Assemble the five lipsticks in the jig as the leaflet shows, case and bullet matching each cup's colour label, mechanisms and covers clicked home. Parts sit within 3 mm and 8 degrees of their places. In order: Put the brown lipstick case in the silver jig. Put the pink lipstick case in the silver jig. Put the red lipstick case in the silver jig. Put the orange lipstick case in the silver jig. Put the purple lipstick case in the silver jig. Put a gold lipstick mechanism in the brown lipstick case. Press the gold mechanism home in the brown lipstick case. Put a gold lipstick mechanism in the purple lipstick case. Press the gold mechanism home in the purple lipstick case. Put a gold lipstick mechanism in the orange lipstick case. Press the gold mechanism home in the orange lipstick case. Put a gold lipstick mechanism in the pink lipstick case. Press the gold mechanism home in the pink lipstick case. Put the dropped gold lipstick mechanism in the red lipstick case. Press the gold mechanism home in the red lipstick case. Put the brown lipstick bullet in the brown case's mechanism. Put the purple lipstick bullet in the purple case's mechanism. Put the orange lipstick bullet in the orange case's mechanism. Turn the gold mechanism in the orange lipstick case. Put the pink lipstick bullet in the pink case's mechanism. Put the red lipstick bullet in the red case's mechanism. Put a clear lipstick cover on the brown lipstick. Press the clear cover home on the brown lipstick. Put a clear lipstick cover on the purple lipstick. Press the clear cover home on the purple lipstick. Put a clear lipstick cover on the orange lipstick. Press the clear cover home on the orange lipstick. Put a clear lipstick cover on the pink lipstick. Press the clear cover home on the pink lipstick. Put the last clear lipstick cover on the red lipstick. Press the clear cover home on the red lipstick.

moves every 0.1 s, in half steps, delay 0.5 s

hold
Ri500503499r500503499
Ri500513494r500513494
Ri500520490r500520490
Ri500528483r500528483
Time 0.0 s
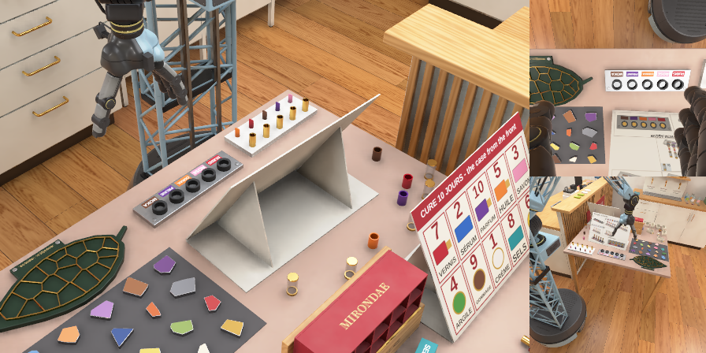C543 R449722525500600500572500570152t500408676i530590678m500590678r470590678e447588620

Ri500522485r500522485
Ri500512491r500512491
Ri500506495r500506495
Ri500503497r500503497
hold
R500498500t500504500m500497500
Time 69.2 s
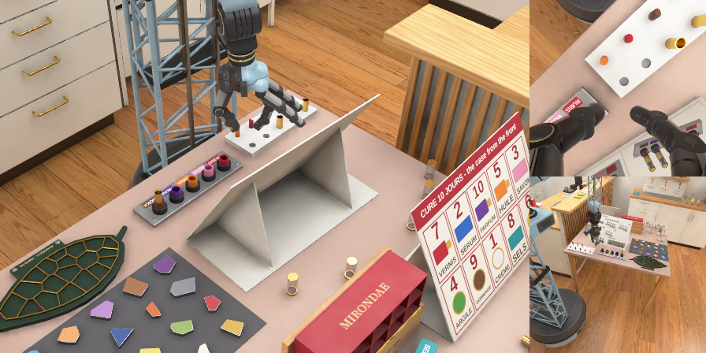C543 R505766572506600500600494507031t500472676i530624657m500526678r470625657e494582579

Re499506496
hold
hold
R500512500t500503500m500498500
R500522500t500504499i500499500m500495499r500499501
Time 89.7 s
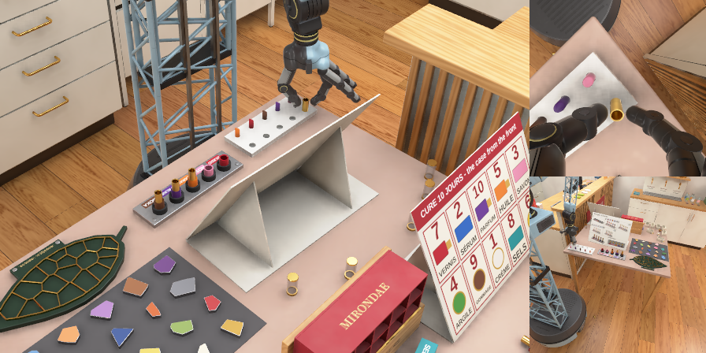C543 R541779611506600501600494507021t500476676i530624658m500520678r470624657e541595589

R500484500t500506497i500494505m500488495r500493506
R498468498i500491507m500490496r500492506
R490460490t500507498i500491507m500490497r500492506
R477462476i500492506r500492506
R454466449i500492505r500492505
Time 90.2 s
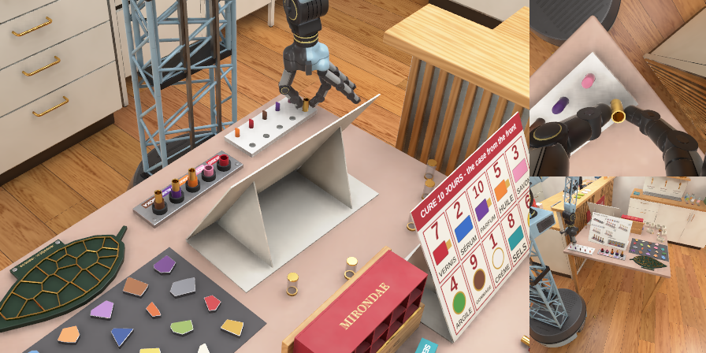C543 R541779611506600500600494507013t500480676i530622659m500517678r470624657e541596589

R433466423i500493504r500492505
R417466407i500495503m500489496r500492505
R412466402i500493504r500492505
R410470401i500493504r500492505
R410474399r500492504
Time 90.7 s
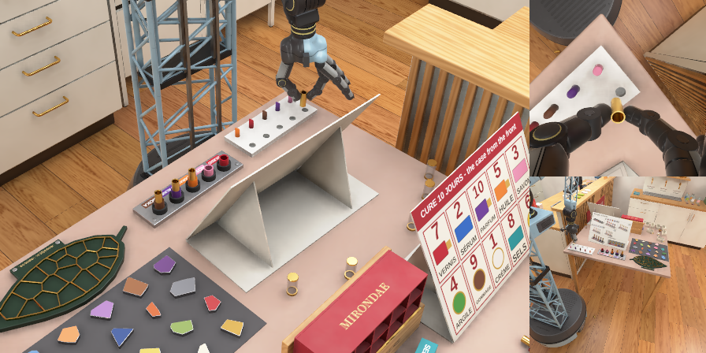C543 R538771608506600500600494507012t500481675i530612668m500516678r470612667e537589591

R408482399
R409490397i500498501
R411500398i500498501r500498501
R410508399
R412516402e408530481
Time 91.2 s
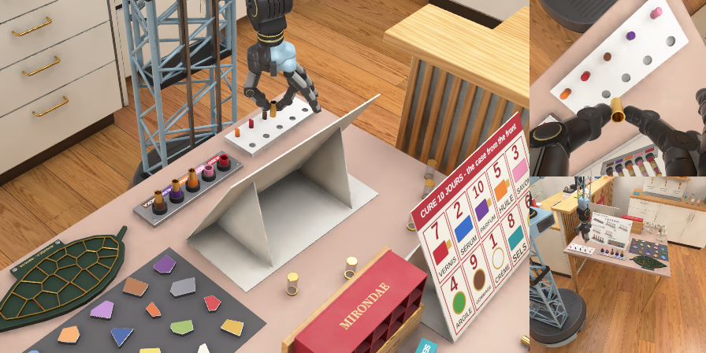C543 R516763584506600500600494508011t500481676i530601674m500516678r470600674e510579584

R419520408
R440524431
R461522456
R482516481
hold
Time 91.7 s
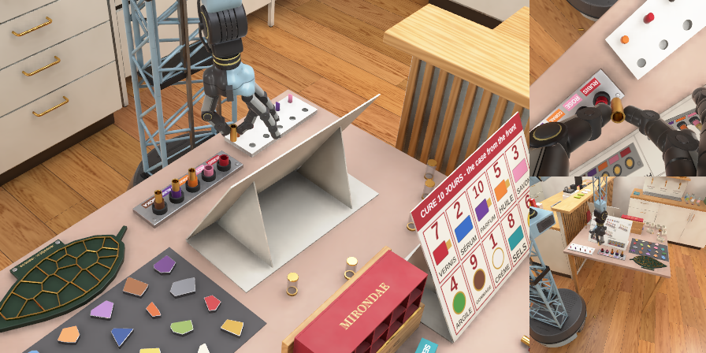C543 R493762558506600501600494508011t500481676i530598675m500516678r470595676e480579580

hold
hold
hold
R500504500
R500510500
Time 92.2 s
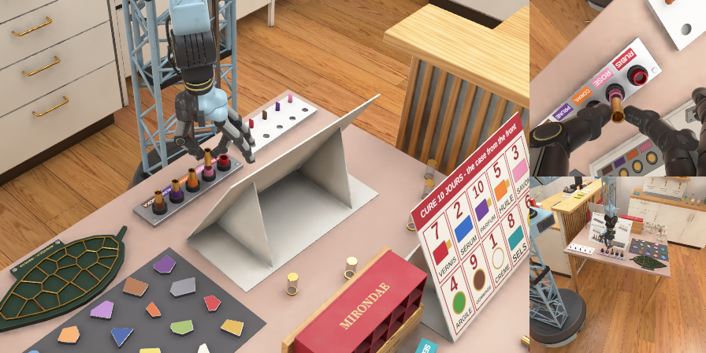C543 R481767545506600501600494507011t500481676i530598675m500516678r470595676e466587576

R500516500
R500518500
R500520500
R500520500
R502518500
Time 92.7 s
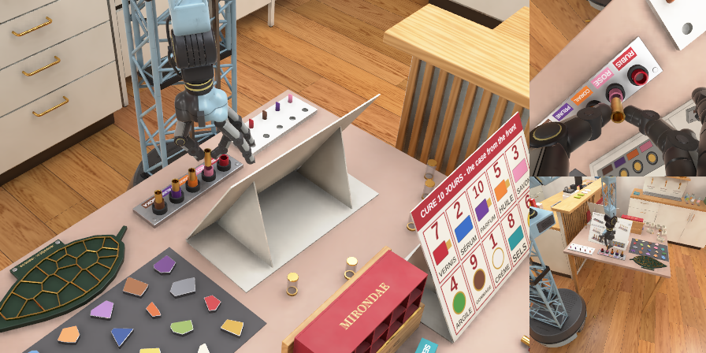C543 R481768545506600500600494507011t500481676i530598675m500516678r470595676e466587576

R500512500
R500506500
hold
hold
Rt500505498i500499500m500492497
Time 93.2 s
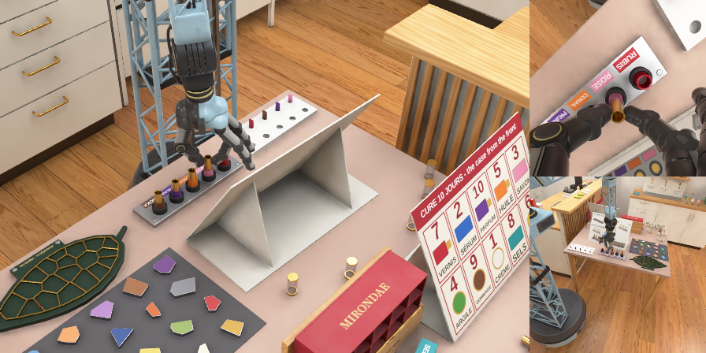C543 R481773545506600501600494507011t500481676i530598675m500516678r470595676e467591574

R500500502500498498500t500502499m500497499
Rt500499500i500501500m500501500
Ri500501500
Rt500499500m500501500
Rm500499500
R500498500t500498500m500501500
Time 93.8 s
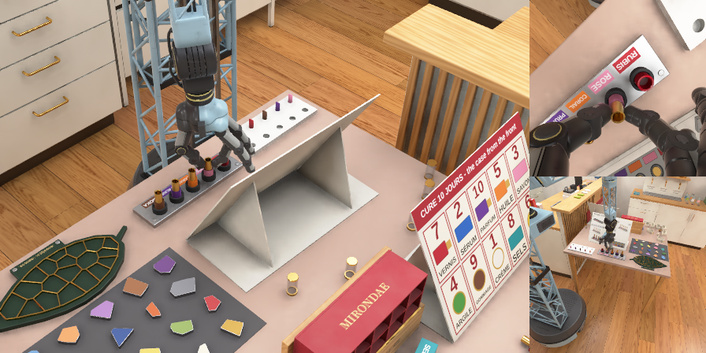C543 R481774545506600500600494507012t500481676i530598676m500516678r470595676e467593573

Rt500496500m500503500
hold
Rt500498500i500510494m500503500r500511494
Ri500515491r500517491
R500496500i500516490r500520488
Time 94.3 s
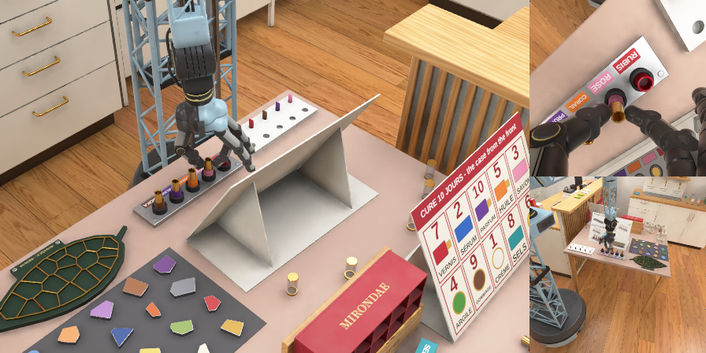C543 R481774545507600501599493508015t500479676i530598675m500518678r470595676e465593573

R502484500i500514490m500501500r500516489
R502468500i500511491r500512491
R508462500i500509492r500509493
R516466502i500506495r500506495
R526480502
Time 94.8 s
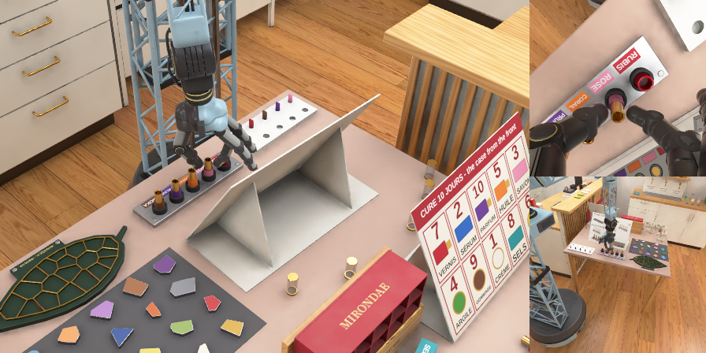C543 R481774545507600501599493508022t500476676i530606671m500521678r470604672e465593573

R528492502
R520506503
R510516500
R504522501
R500524500
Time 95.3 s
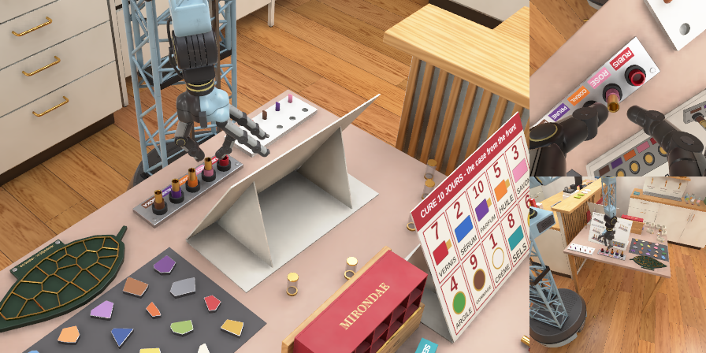C543 R483767545507600500599493508023t500476676i530623658m500522678r470623658e466587576

R502520502t500498501
R503518503502500500500t500496502
R503516503t500495503
Rt500494503
Rt500494504
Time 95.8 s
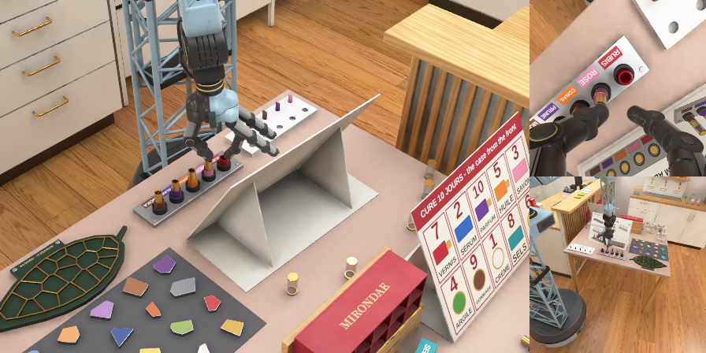C543 R487768545507600500599493508021t500477675i530624657m500522678r470624657e470588575

R502512502t500493504
R502498502
R497482503t500492504
R478468514503496497500
R454460529502494498500t500499500
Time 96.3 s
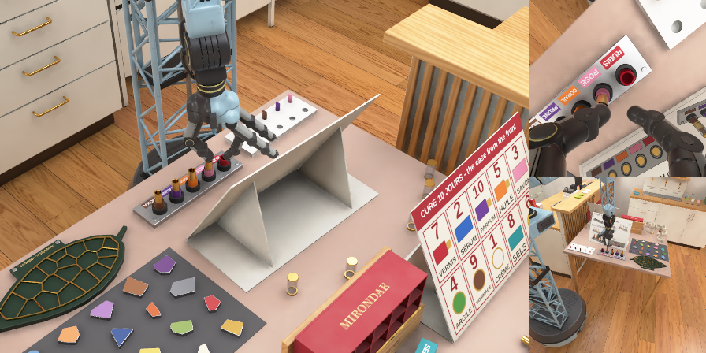C543 R487769545505600500600495508020t500479674i530624657m500522678r470624657e473588575

R424460546504490499500t500503498
R402462560506486499500
R388460567506486501500
R385458570506486501500t500501499
R390458569507486504500e427458551
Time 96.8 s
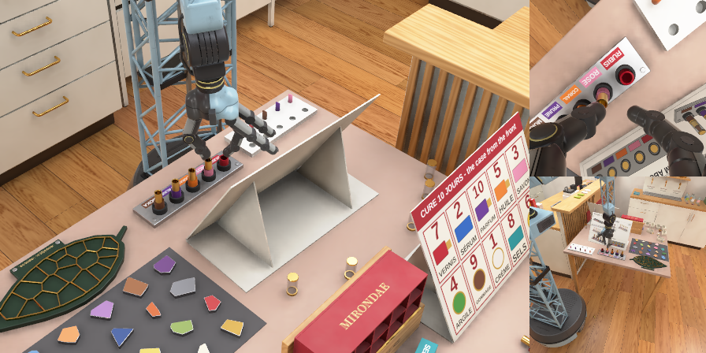C543 R486765546506600501599494509027t500472678i530624657m500522678r470624657e470585577

R388460567507484504500e435462553
R393462564507486504500
R402464560505488503500
R428478545505490503500
R454492529
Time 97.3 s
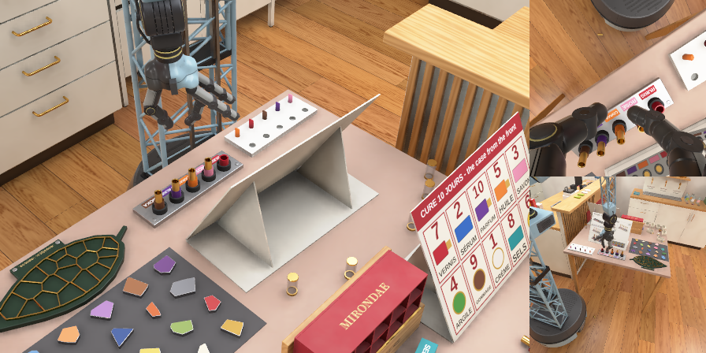C543 R462755561505600505598494520024t500475676i530624657m500522678r470625657e450574587

R479502512
R493500503502500500500
hold
hold
hold
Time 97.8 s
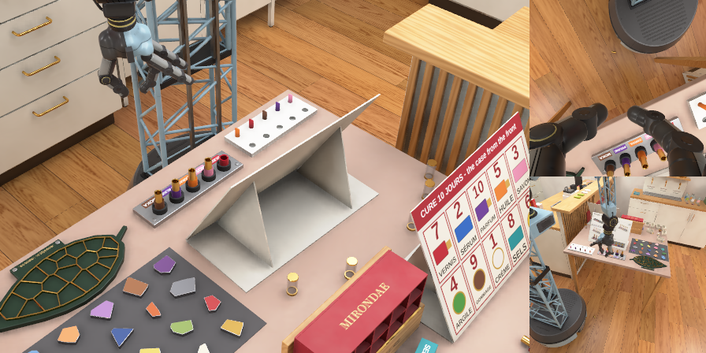C543 R436746577502599510595495531023t500475676i530624657m500522678r470624657e435565601

Rt500491504m500510503
Rt500468507m500532506
Rt500445504m500554503
Rt500445498m500555497
Rt500457493m500539494
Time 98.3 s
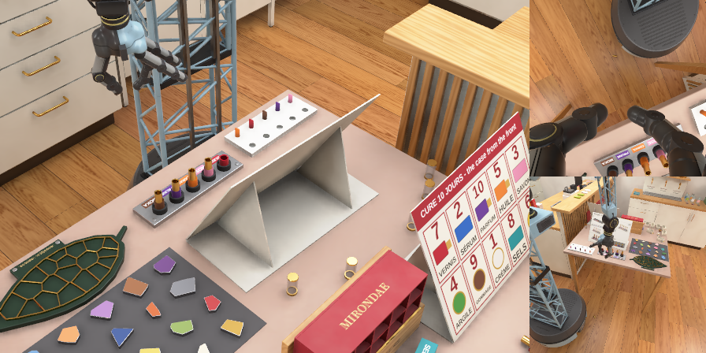C543 R434746578501599512595495532023t500475676i530624657m500522678r470624657e433565602

Rt500478494m500519495
Rt500489496
hold
B499500499
B494500492
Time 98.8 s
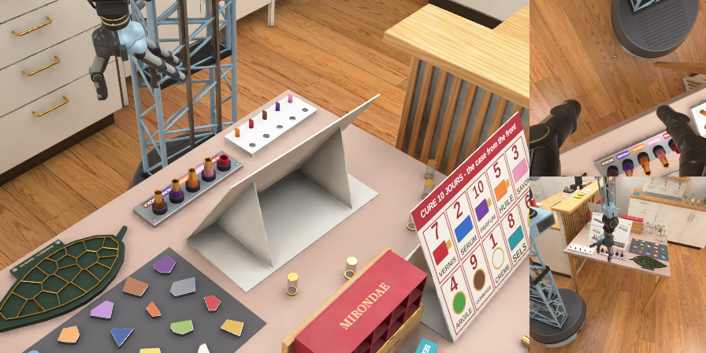C543 R434746578501599512595495532118t500430683i530624657m500571683r470624657e433566602

R500500502 B483500479
B470501464
R493500505 B458502449
B450503439
B444503432
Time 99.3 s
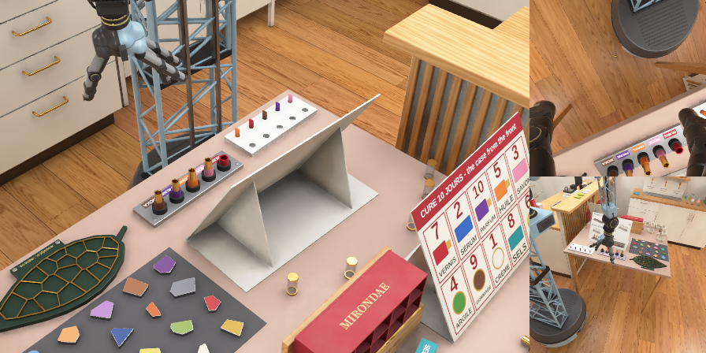C543 R434746578501599512595495532152t500408676i530624657m500590678r470624657e433566602

R500498502 B441504430
B441504429
B444503434
B450503443
B460502452
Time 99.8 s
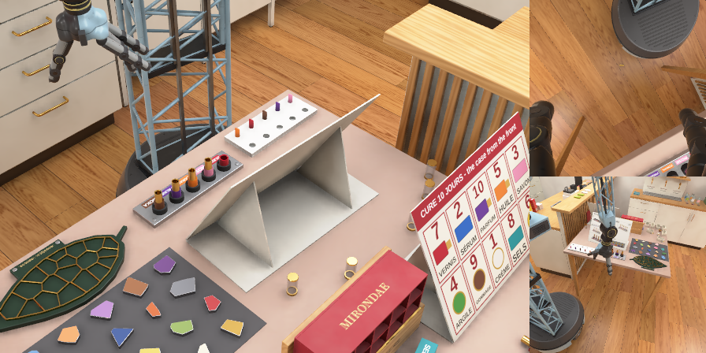C543 R407746597503599512598495519152t500407676i530624657m500590678r470625657e410566620

B472501466
B485501483
R505500495
R505500495
hold
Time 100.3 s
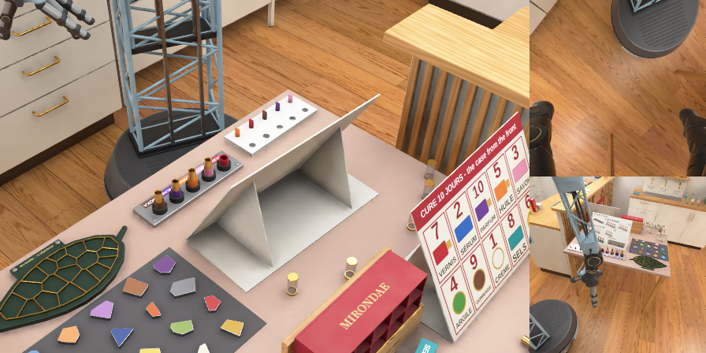C543 R367746637506599510600495495152t500407676i530624657m500590678r470625657e376566659

hold
hold
hold
R502502498500502500500t500501500 B500500500
R504512489500514500500t500504500m500497500
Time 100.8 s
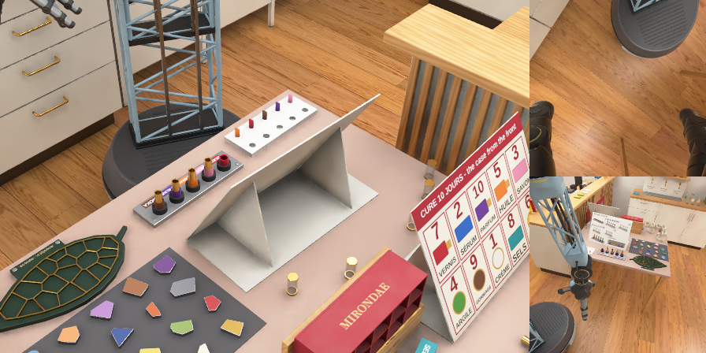C543 R359746649506599510599495489152t500407676i530624657m500590678r470625657e369566671

R509524474502530500500t500507500m500493500
R515542456502552502500t500510500m500490500
R519556445504566501500t500511499m500490499
R524564441504574501500t500510499m500490499
R526564439504576501500t500508500m500490500
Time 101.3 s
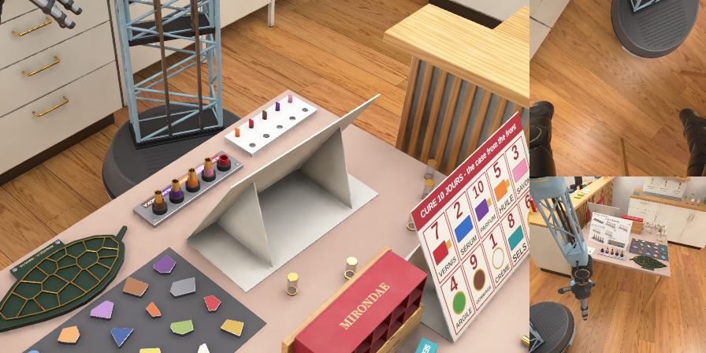C543 R359746649506599510599495488152t500407676i530624657m500590678r470625657e369566670

R530566440505576503500t500506500m500490500
R532568442507576503500t500506500m500489500
R535570445509574502500t500507500m500489500
R535570447509574502500t500508500m500489500
R538572451509574502500t500508500m500489500
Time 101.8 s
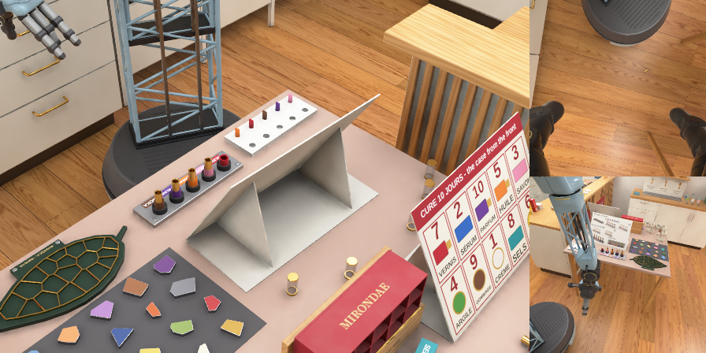C543 R363757638510599509583497445131t500421676i530624657m500576678r470625657e369576657

R539572453509576502500t500508500m500488500
R542572456509576502500t500508499m500488497
R542574458509574504500t500509500m500488492
R543576462509574504500t500509500m500489487
R545576462511574504500t500510500m500490485
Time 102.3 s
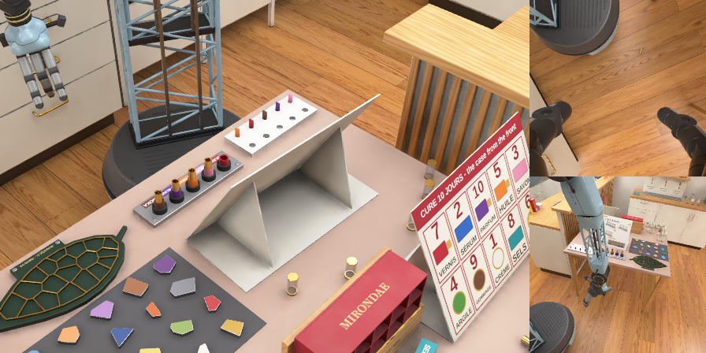C543 R371775623514599509529504404106t500430676i530624657m500560678r470625657e374593639

R546576465511576504500t500509500m500490490
R548578469511574506500t500510496m500490495
R550578475511574506500t500510491m500496499e556574457
R550578477511574506500t500511486m500497499
R551578479511576506500t500510485m500497499
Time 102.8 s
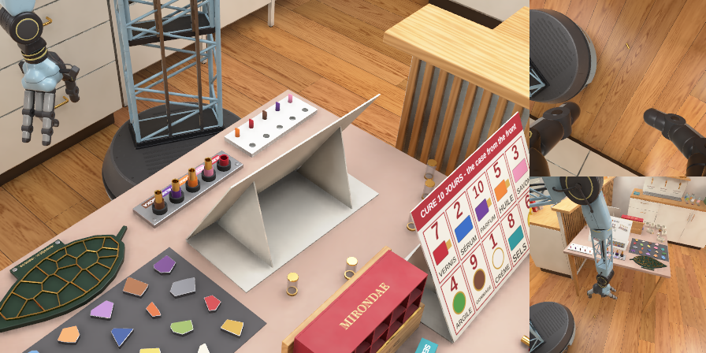C543 R382794612517598507462513408075t500442676i530624657m500540670r470625657e382612625

R551580481512574508500t500510490m500497500
R550580487512574508500t500509495
R553580490512574508500t500507499
R552580495512576508500t500495504m500497499
R553580497512576508500t500500501i500497502m500494498r500497503
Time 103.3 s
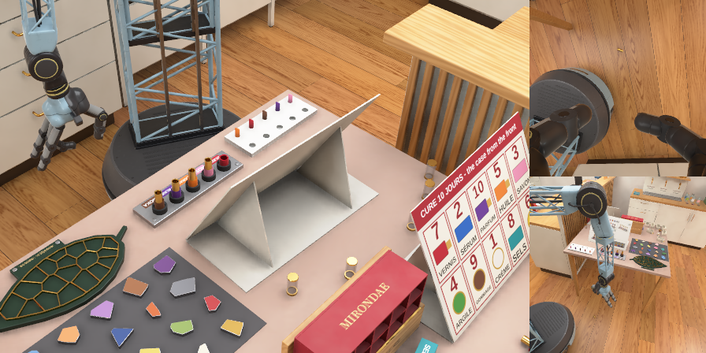C543 R394814604518598507413519455048t500458668i530624657m500529660r470625657e396632613

R551580499510574508500t500503500i500500499m500501500r500500499
R552580503510574510500t500505498i500501499m500502501r500501499
R551580507510576510500m500503501r500502498
R552580511510574510500
R548576514510574508500
